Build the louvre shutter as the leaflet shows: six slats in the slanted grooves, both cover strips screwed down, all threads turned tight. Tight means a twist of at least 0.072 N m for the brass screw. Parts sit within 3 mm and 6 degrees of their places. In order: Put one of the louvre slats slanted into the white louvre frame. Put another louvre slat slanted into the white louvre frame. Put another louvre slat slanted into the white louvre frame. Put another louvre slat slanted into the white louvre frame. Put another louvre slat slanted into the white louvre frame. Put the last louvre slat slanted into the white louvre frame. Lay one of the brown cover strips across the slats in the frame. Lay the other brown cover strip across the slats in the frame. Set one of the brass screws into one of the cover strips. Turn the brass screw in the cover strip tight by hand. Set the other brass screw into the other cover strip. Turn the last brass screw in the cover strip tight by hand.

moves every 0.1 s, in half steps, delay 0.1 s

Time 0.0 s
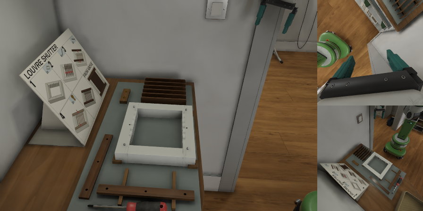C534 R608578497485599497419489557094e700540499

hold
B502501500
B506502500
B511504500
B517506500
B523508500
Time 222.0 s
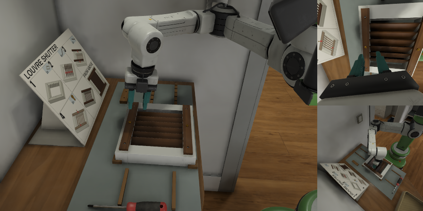C534 R488620424482598509597516518045e560563476

R540464487513472520540
R538466486512472519536
R534468488512474517500
R527474491509482511500
R517484493506488508500
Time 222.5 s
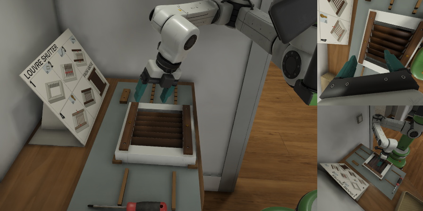C534 R497612421464592513587528542085e569558479

R507492495
R504498498501498502500
hold
hold
hold
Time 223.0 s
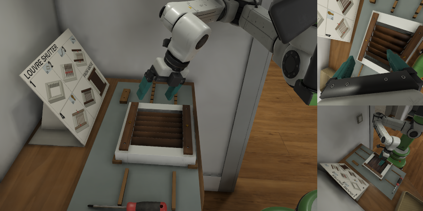C534 R499609420459590514583530547094e571557480

hold
hold
hold
hold
hold
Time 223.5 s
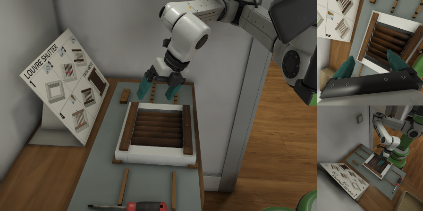C534 R499609421460590513583530547094e571557480

hold
hold
hold
hold
hold
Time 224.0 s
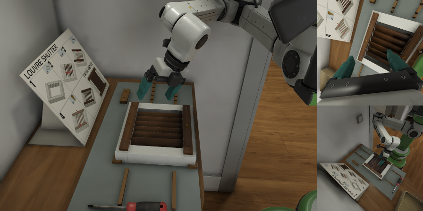C534 R499609421460590513583530547094e571557480

done
